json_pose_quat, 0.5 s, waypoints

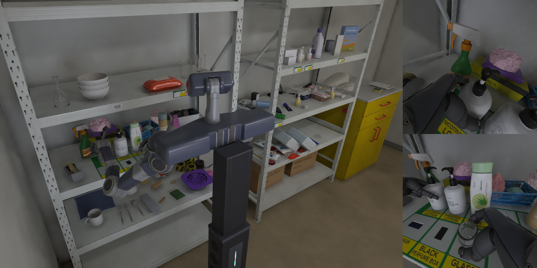R 608 114 42, 3 63 -78, 100 0 4, 56, tips 17 10 124, 23 80 126, 6 82 125, -10 43 56, -22 41 52. L 731 316 76, 53 -54 -66, -71 -71 2, 85, tips 16 4 124, 24 -97 126, 7 -96 125, -10 -43 57, -22 -41 51. Base. Camera -806 607 942, 74 -48 -47, -55 -84 0
{"right": {"position": [0.608, 0.114, 0.042], "rotation": [0.222, -0.660, -0.673, -0.251], "gripper": 0.056, "thumb": [0.017, 0.010, 0.124], "index": [0.023, 0.080, 0.126], "middle": [0.006, 0.082, 0.125], "ring": [-0.010, 0.043, 0.056], "little": [-0.022, 0.041, 0.052]}, "left": {"position": [0.731, 0.316, 0.076], "rotation": [0.166, 0.842, -0.346, 0.380], "gripper": 0.085, "thumb": [0.016, 0.004, 0.124], "index": [0.024, -0.097, 0.126], "middle": [0.007, -0.096, 0.125], "ring": [-0.010, -0.043, 0.057], "little": [-0.022, -0.041, 0.051]}, "base": [0.000, 0.000, 0.000]}

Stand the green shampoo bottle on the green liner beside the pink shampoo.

{"right": {"position": [0.607, 0.110, 0.047], "rotation": [0.223, -0.660, -0.672, -0.251], "gripper": 0.072, "thumb": [0.015, 0.003, 0.124], "index": [0.023, 0.090, 0.125], "middle": [0.006, 0.090, 0.125], "ring": [-0.010, 0.041, 0.063], "little": [-0.022, 0.040, 0.058]}, "left": {"position": [0.729, 0.318, 0.079], "rotation": [0.166, 0.841, -0.346, 0.380], "gripper": 0.095, "thumb": [0.015, 0.009, 0.124], "index": [0.024, -0.102, 0.125], "middle": [0.006, -0.102, 0.125], "ring": [-0.010, -0.041, 0.064], "little": [-0.022, -0.040, 0.057]}}
